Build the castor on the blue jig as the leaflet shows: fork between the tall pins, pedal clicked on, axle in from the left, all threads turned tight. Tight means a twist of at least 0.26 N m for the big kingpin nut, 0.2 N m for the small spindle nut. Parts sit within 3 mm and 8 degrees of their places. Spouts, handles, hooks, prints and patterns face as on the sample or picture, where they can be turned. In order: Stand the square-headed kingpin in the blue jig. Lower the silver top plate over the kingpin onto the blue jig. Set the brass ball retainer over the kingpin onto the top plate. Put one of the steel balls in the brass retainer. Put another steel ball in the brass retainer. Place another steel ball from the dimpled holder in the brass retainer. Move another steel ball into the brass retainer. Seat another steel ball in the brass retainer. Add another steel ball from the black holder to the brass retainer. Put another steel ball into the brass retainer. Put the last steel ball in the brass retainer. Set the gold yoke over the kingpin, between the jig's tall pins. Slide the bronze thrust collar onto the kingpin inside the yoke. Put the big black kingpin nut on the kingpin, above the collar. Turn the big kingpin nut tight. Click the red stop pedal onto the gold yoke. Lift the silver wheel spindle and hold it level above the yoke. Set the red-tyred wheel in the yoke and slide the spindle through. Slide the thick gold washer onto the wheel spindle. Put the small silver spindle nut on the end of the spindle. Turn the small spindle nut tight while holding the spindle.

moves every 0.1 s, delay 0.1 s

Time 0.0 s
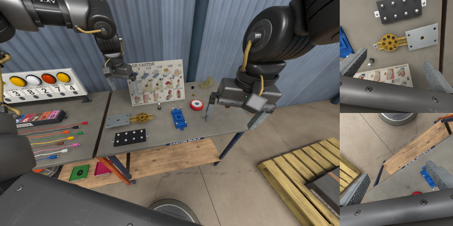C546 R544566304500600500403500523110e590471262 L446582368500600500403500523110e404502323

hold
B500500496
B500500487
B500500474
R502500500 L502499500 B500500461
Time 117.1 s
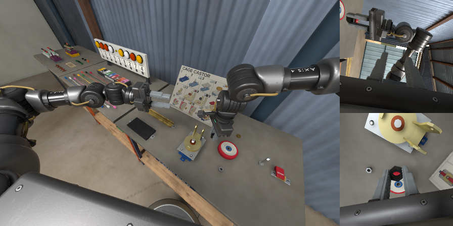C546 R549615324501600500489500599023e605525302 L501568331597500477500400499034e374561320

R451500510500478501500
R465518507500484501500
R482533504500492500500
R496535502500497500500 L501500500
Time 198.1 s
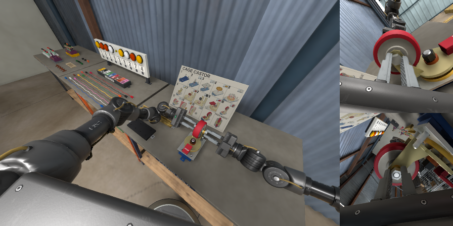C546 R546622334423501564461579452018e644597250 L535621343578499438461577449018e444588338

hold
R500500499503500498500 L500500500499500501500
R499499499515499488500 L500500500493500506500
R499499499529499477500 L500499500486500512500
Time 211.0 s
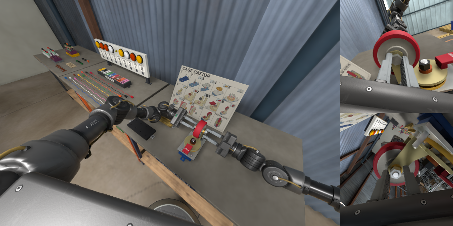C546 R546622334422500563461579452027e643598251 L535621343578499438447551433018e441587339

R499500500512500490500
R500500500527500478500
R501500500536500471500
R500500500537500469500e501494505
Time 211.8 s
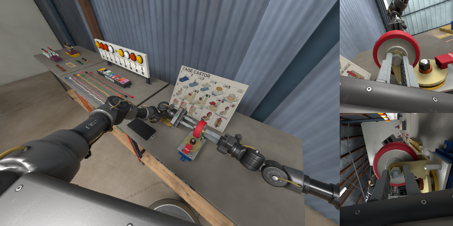C546 R546622334422500563516597520027e644596253 L535621343578499438447551432018e441587339

R500500501539500469500
R500500501539500469500
R500500501538500469500
R500500500537500470500
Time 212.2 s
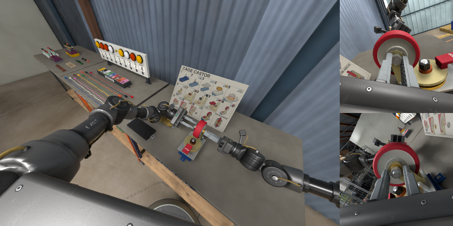C546 R546622334422500563551557564027e644594254 L535621343578499438447551432018e441587339

R500500500526500479500e500496504
hold
hold
R500500500500500500482
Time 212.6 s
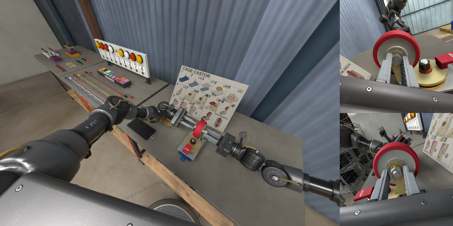C546 R546622334422500563562514577027e644593255 L535621343578499438447551432018e441587339

hold
hold
hold
R500500500499500501500 L500501501501500500500
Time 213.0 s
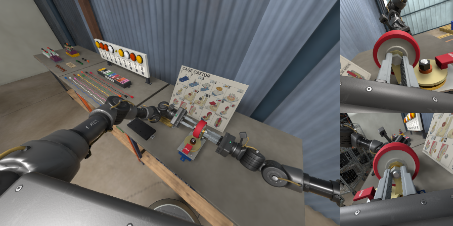C546 R546622334422500563562514577018e644593255 L535621343578499438447551432018e441587339

R500500500486500512500 L500501501514500490500
R500500500469500525500 L500501501530499477500e513504498
R500500501458500534500 L501501501540499469500
R500500501456500536500 L501501501541499468500
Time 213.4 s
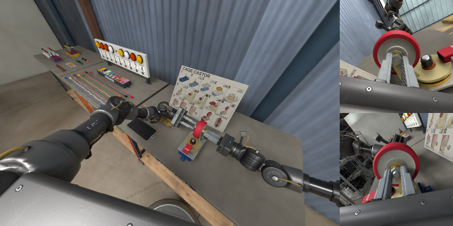C546 R546622334422500563558539571018e644594255 L535621343578499438456571444018e443588339

R500501501456500536500e499504497 L501501501529500478500
R500501500456500536500 L500501501513500490500
R500501501456501536500
R500501501456501536500
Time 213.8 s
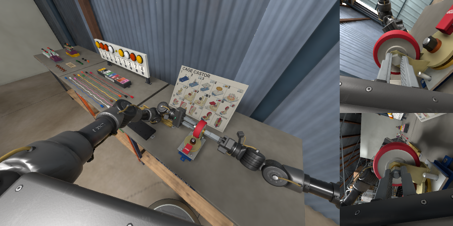C546 R546622335422500563523593528018e644595253 L535621344578499438483596478018e448590338

R500501501462501532500e499504497
R500501501468500527500
R500501501472500523500
R500502501474500522500
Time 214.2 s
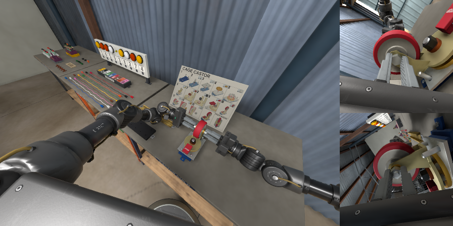C546 R546622335422500563479595475018e643597252 L535621344578499438483596478018e448591337

R500502501482500515500
R500502500491500507500
hold
hold
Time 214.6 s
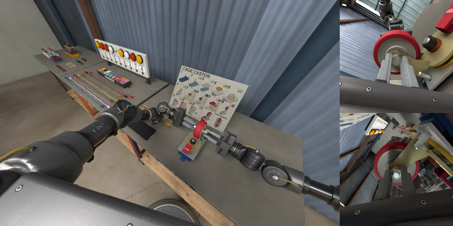C546 R546621335422500563462580453018e643598251 L535621344578499438483596478018e448591337

R500500501500500500500 L500500501500500500500
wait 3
R500500501500500500511 L500500501500500500511
hold
hold
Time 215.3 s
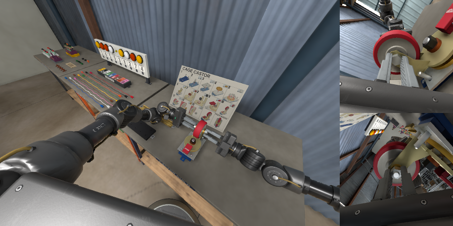C546 R546621335422500563462579453019e643598251 L535621343578499438483596478018e448591337

hold
R500500499 L500500499
R503501496 L497500502
R507501493499500501500 L492500506501500500500
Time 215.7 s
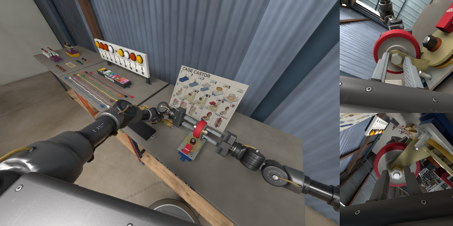C546 R546621335422500563461579453029e643598251 L535621343578499438483596478029e448591337

R516500486 L483499513
R525496479 L474496520
R531489474 L468489525
R531478474 L468479525
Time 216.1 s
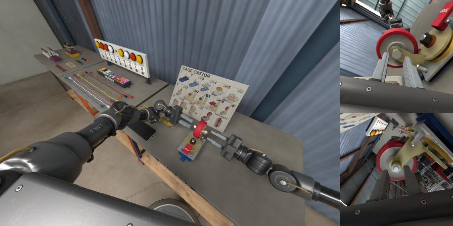C546 R552621329422500563461579452029e647595244 L529621348578500438483596479029e444593336

R528470477 L471470522
R524466480500500500500 L475465519
R517470485 L482470514e480481507
R511478490 L488478509e486486504
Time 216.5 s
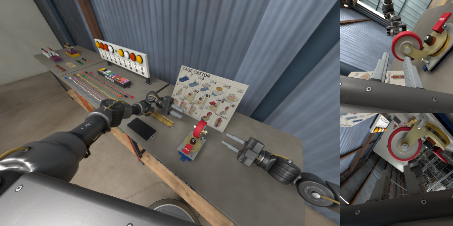C546 R564611320423500563461579452029e655583231 L517610358578500438483596479029e435589338

R506488495 L494489504
hold
L500500501
hold
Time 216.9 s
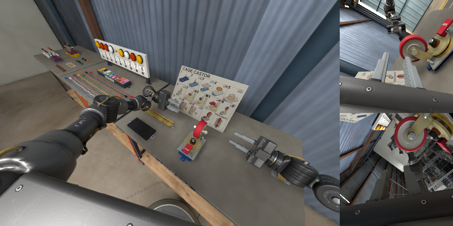C546 R567604317423500563461579452029e657578227 L514604360578500438483596479029e432585340

hold
hold
hold
hold
